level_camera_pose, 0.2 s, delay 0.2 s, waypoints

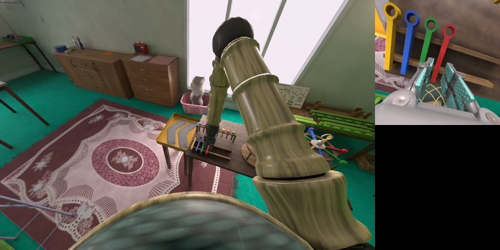R 156 803 541, 0 100 1, 94 0 -34, 28. Base. Head -8 46. Camera 871, 0 72 69, 100 0 0
R539701385500600501594500466028 B500500500 E500500

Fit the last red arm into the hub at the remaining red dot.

R539705386 E501500
